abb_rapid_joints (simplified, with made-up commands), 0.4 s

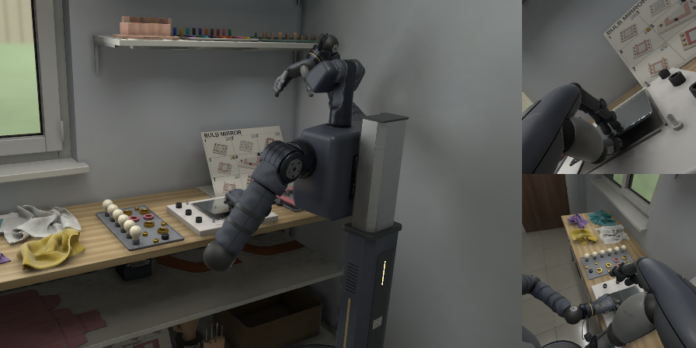R joints 104 28 -33 113 -68 97 -109, 288 -28 1269, -32 38 -87, 76 65 0, 96, tips 15 -12 123, 21 106 124, 4 106 125, -13 107 122, -28 104 102. L joints 9 35 -56 131 -42 -63 68, 460 83 815, 66 -8 -74, -73 12 -67, 8, tips 14 -30 125, 23 -52 124, 6 -54 123, -10 -43 56, -22 -42 51. Torso joints 608. Base. Camera -973 1262 1503, 71 -65 -28, -66 -75 5
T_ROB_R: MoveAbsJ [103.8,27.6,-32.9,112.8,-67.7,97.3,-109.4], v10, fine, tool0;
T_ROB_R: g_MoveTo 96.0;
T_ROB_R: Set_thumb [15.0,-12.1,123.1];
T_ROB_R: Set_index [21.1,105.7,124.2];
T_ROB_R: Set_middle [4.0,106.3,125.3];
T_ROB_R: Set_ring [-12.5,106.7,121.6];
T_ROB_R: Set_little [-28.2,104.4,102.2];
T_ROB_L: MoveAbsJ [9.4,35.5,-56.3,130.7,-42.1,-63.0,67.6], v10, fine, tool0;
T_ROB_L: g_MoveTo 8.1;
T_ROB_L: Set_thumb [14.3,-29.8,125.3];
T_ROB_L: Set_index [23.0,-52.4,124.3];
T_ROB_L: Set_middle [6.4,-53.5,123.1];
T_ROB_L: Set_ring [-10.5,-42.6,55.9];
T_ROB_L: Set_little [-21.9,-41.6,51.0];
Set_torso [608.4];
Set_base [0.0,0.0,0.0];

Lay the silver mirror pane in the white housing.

T_ROB_R: MoveAbsJ [103.7,27.7,-32.9,112.8,-67.7,97.3,-109.5], v10, fine, tool0;
T_ROB_R: Set_thumb [14.9,-12.0,123.1];
T_ROB_L: MoveAbsJ [18.2,33.0,-53.9,132.6,-17.2,-76.0,55.4], v100, fine, tool0;
T_ROB_L: g_MoveTo 18.2;
T_ROB_L: Set_thumb [14.5,-26.0,124.0];
T_ROB_L: Set_index [23.6,-66.1,125.0];
T_ROB_L: Set_middle [7.0,-65.4,124.0];
T_ROB_L: Set_ring [-10.5,-41.1,57.9];
T_ROB_L: Set_little [-21.2,-40.8,51.6];
